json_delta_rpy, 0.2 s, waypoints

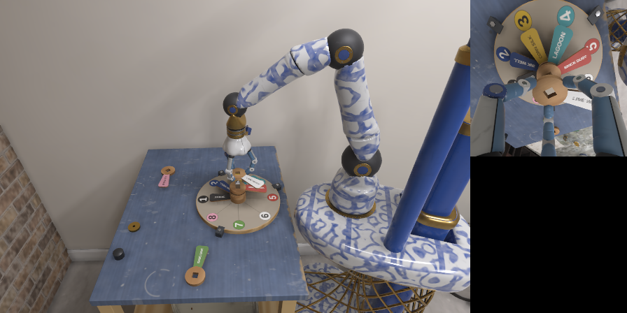R 441 38 140, -1 0 -100, -79 61 1, 50, tips 0 -30 146, 29 17 146, -31 18 146. Base. Camera 174 814 784, 27 -77 -58, -95 -32 -2

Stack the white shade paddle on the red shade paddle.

{"arm": {"position": {"x": -0.3, "y": -1.0, "z": -24.1}, "rotation": {"roll": -0.1, "pitch": -0.1, "yaw": -0.1}, "grip": 0.25, "thumb": {"thumb_x": 0.0, "thumb_y": 21.4, "thumb_z": -8.8}, "index": {"index_x": -30.0, "index_y": -16.0, "index_z": -15.0}, "middle": {"middle_x": 30.9, "middle_y": -16.1, "middle_z": -14.0}}, "base": {"forward": 0.4, "left": -0.3, "turn_left": 0.0}}
